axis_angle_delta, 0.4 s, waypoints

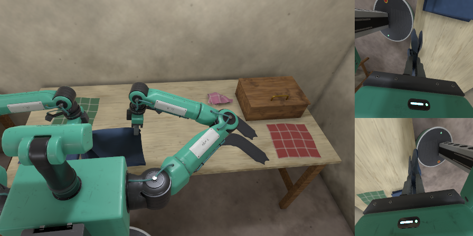R 408 -180 316, -10 14 -98, -99 0 11, 10. L 404 43 316, -11 -15 -98, 99 1 -11, 8. Base. Camera -300 -256 1169, 67 -10 -74, -11 -99 3

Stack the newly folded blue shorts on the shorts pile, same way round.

right position: 0.0 -0.1 0.0; rotation: 0.49 0.69 -0.53 0.1; gripper: 0.6
left position: 0.0 0.0 0.0; rotation: 0.22 0.79 0.57 0.1; gripper: 0.5
base: -0.2 4.0 0.0
